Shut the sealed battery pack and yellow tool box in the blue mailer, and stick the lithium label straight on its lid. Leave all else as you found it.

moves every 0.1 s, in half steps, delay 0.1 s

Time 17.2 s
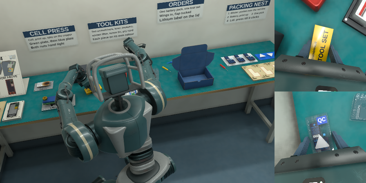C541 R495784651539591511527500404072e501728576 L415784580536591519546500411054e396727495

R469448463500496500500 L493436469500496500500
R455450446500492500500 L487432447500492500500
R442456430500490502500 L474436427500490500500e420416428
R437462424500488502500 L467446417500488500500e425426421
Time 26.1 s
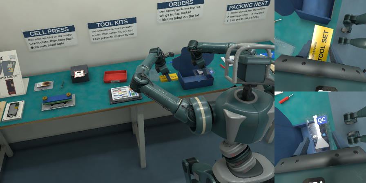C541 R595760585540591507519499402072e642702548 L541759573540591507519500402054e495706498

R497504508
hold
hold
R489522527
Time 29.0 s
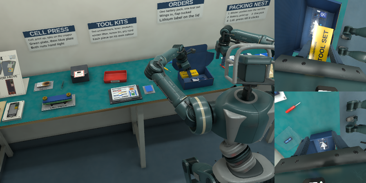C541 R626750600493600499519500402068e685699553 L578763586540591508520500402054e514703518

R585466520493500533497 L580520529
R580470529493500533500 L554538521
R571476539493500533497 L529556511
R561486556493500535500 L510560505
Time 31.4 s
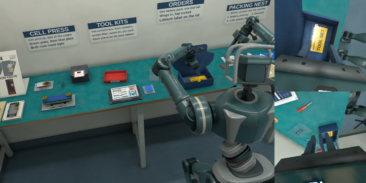C541 R642741617451586490520500402030e697710553 L588761589541591508520500402054e524703525

R433500508 L409444484501500494500
R437500508 L407444486501502494488
R447500507500498500500 L409446490501502494500
R457500506 L410450498500500496495
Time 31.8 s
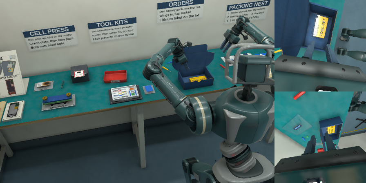C541 R628741618451587490520500402030e686710556 L569749586545589509519500402033e512701515

R474500504 L416460516498500496500e491498489
L424472537498500496500
L438484559
L449496570500500498500
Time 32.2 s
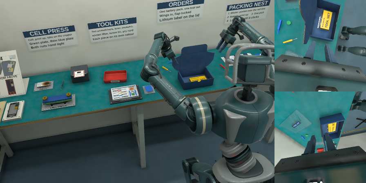C541 R624741619451587489521500402030e679710557 L552741591548587509519499402030e509702512

L464500561
L481502532
L495500510
hold
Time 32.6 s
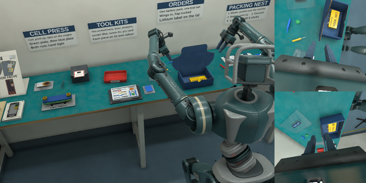C541 R624741619451587489521500402030e679710557 L545741601549587509519499402030e518706522

hold
R484514495 L515520507502502500496
R471526489502498500494 L529538513502504500493
R469534489 L533548513
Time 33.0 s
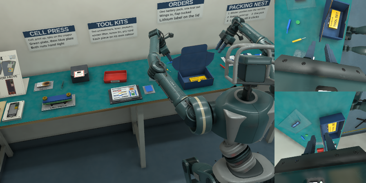C541 R621742618451587489521500402030e680710557 L547743602549587509518500402030e518706522

R476534494502500502493 L527544509500502500500
R478534494500500500492 L516526503
R480532496500500500500
R486520497 L500500498500500500493
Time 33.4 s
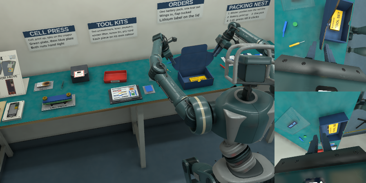C541 R616750617451587490522500402016e681713558 L552751603549587508517500401023e519710524

R498506500 L498500498500500500493
hold
R500500500500500500494 L500500500500500500494
hold
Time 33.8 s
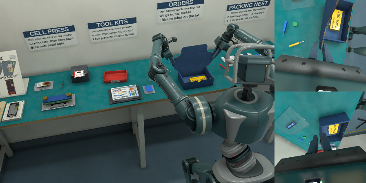C541 R615751616451587490522501402011e681714558 L552751603549587508517500401012e519710524

R500500500500500500497 L500500500500500500497
hold
R500500500500500500497 L500500500500500500497
hold
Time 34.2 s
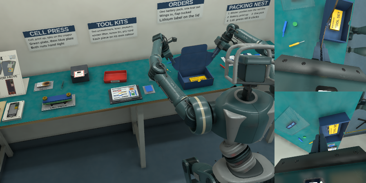C541 R615751616451587490522501402002e681714558 L552751603549587508517500401002e519710524

hold
R500500500500500500504
hold
L500500500500500500504
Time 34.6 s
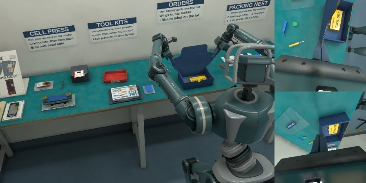C541 R615751616451587490522501402001e681714558 L552751603549587508517500401001e519710524

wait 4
R501500494500516500500e527488494 L503500494502484500500
R501500488500532500500 L503500490502470500500
R501500484500538500500 L505500484500462500500
R499500486500538500500 L505500486500460498500e465472461
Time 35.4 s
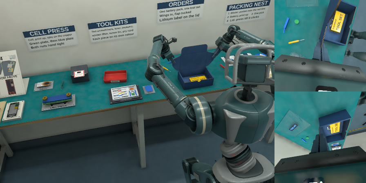C541 R616751615450587497507501400001e687712557 L552751602547587515530500405001e515708520

R497500484498538500500 L507500487502462498500
R497500484498538500500 L507500487502462500500
R495500486500538500500 L509498489500462500500
R495500486500538500500e518470484 L511498489500462500500
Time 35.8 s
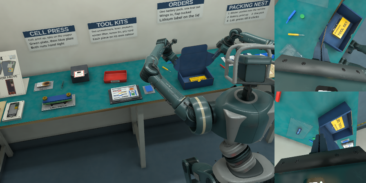C541 R615751612451586511480501402001e696709553 L554751599541587528556500417001e508702512

R493500485498538500500 L511498489500462500500
R493500485498538500500 L513498489500462500500
R491500487500538498500 L513498491502462500500
R491498487500538498500 L515498491502464500500e507476489
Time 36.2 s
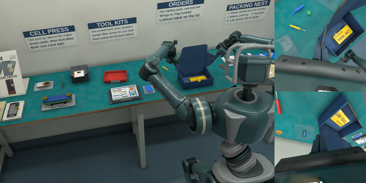C541 R614751609455586524453500412001e699703550 L556751596532587538577500436001e507696507

R489498489498538498500 L515498493500462500500e509482495
R489500489498538500500 L514498495500462500500e510484499
R487500489500538500500 L516498495502464500500e514484501
R487498489500538498500 L516498495502464500500e516488505
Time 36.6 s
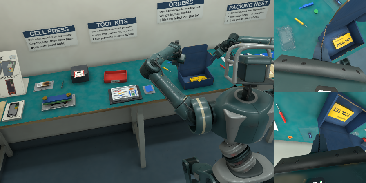C541 R613751606463586535430500428001e697696547 L558751595520587546592500460001e509692506

R485498491500536498500 L518498498500462500500e523482508
R485498493500538500500 L518498500500462500500e527484512
R485498493500538500500 L518498500502464500500e527488516
R483498492500538498500 L518498500502464500500
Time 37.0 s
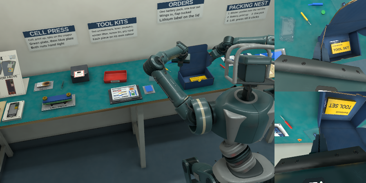C541 R610752604475586544413499451001e690689545 L561751594506587549599500488001e513688507

R483498492502536500500 L518498500504464500500
R483500492504536500500 L520500500506464501500
R485502491508534501500 L520502500510466501500e537486515
R485504491514532503500e464490497 L518504498514468501500e527496516
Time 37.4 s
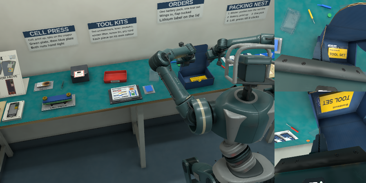C541 R607752602487585551403500477002e681683544 L565751593492585552599500515001e520684510

R487506487520522504500e482500502 L517508493520478504500e511504511
R489510485526510504500e492504503 L517510490526490504500e499508506
R491514483534502505500e494498497 L513516485532498507500e498506502
R496516482538498505500e496504504 L512518483535502509500e493512505
